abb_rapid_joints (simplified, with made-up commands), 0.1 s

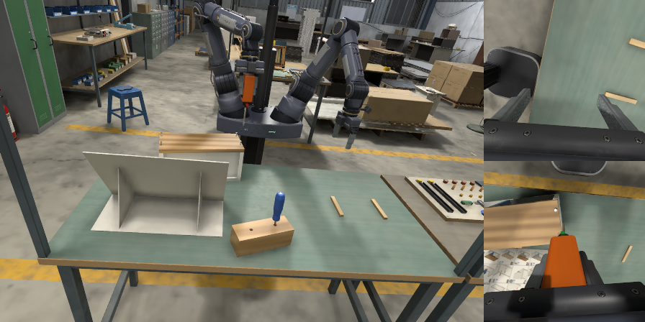R joints -1 7 33 105 -27 71 31, 388 -111 371, 21 4 -98, -18 98 0, 42. L joints -1 18 -18 108 -18 51 -83, 408 328 202, 0 0 -100, 98 19 0, 104. Torso joints 590. Base. Camera 1508 -204 682, -87 8 -49, 3 99 11
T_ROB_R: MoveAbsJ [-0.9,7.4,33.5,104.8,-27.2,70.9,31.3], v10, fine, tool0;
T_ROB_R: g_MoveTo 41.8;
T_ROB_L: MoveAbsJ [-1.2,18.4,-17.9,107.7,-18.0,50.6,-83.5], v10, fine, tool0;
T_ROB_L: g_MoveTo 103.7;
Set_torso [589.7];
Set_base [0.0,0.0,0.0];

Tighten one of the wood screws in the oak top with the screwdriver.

T_ROB_R: MoveAbsJ [-1.0,7.6,33.5,104.6,-27.3,71.2,31.5], v200, fine, tool0;
T_ROB_R: g_MoveTo 32.0;
T_ROB_L: MoveAbsJ [-1.1,18.5,-17.9,107.5,-17.8,50.6,-83.7], v200, fine, tool0;
Set_base [-16.9,-19.6,0.0];
